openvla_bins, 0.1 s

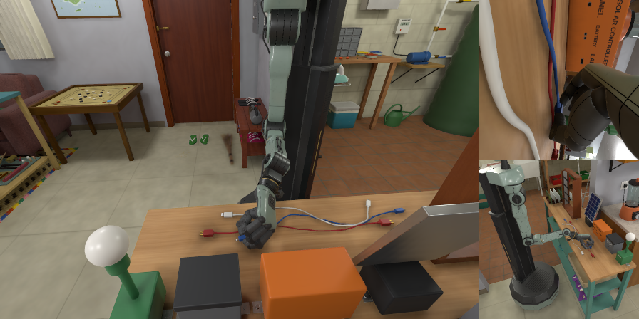R 3 234 649, -74 67 4, 32 41 -86, 4, tips 21 39 129, 24 72 131, 8 53 90, -14 48 80. Base. Camera 557, -1 -84 -55

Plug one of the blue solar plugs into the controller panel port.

128 128 128 128 128 128 0 128 128 128 128 127 128 128 128 128 128 128 128 128 128 128
